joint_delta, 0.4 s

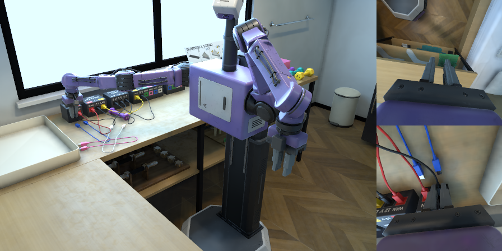R joints 89 20 -79 50 102 -82 45, 473 -719 55, -1 -23 -97, 100 0 -1, 11. L joints 160 -14 -57 114 49 -81 -41, 330 488 276, 0 0 -100, 0 100 0, 24. Torso joints 682. Base. Camera 1035 917 801, -57 -69 -45, -77 64 0

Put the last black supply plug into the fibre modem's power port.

R495516498481499512498489 L502494502503501500502500
